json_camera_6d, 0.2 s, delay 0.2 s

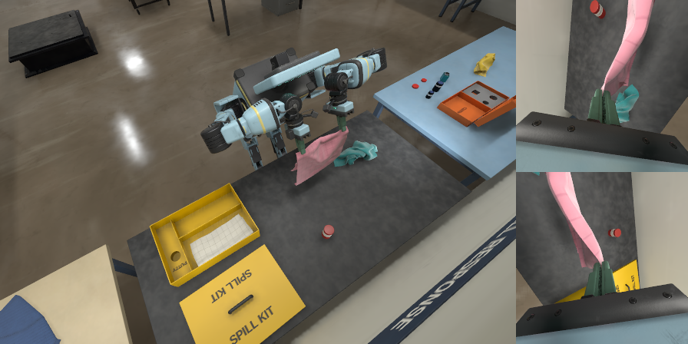R 186 -90 977, 31 80 51, 42 36 -83, 2. L 380 -196 1035, 31 81 50, -43 -35 83, 2. Base. Camera 1973, -6 -53 -85
{"right": {"position": [0.186, -0.090, 0.977], "rotation": [0.851, -0.471, 0.230, 0.424, 0.361, -0.831], "gripper": 0.002}, "left": {"position": [0.380, -0.196, 1.035], "rotation": [-0.849, 0.474, -0.235, -0.428, -0.353, 0.832], "gripper": 0.002}, "base": [0.000, 0.000, 0.000]}

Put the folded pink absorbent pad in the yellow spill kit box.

{"right": {"position": [0.185, -0.089, 0.977], "rotation": [0.851, -0.472, 0.229, 0.423, 0.360, -0.831], "gripper": 0.004}, "left": {"position": [0.379, -0.195, 1.035], "rotation": [-0.849, 0.474, -0.234, -0.427, -0.353, 0.833], "gripper": 0.004}, "base": [0.000, -0.020, 0.000]}
